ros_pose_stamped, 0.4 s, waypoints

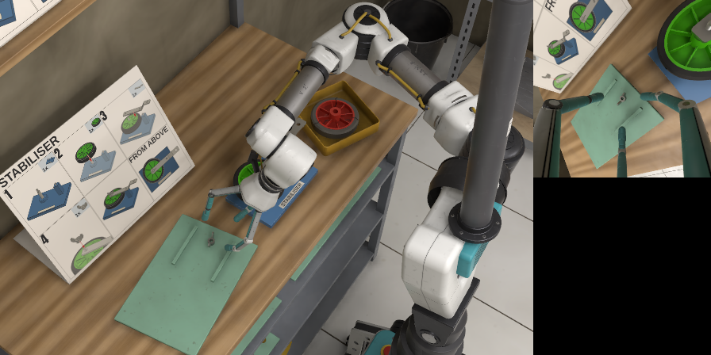R 502 95 875, 42 28 -86, -84 -25 -49, 80, tips 0 -47 199, 40 23 199, -40 23 199. Camera -55 761 2287, 32 -48 -82, -83 -55 0
pose: {position: {x: 0.5018, y: 0.0945, z: 0.8753}, orientation: {x: -0.785, y: 0.562, z: -0.091, w: 0.244}}
gripper: {position: 0.0801}
thumb: {thumb_x: 0.0000, thumb_y: -0.0466, thumb_z: 0.1994}
index: {index_x: 0.0400, index_y: 0.0229, index_z: 0.1992}
middle: {middle_x: -0.0405, middle_y: 0.0233, middle_z: 0.1994}

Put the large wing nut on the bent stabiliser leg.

pose: {position: {x: 0.5016, y: 0.0970, z: 0.8725}, orientation: {x: -0.786, y: 0.560, z: -0.091, w: 0.247}}
gripper: {position: 0.0802}
thumb: {thumb_x: 0.0000, thumb_y: -0.0467, thumb_z: 0.1994}
index: {index_x: 0.0399, index_y: 0.0227, index_z: 0.1992}
middle: {middle_x: -0.0412, middle_y: 0.0239, middle_z: 0.1994}
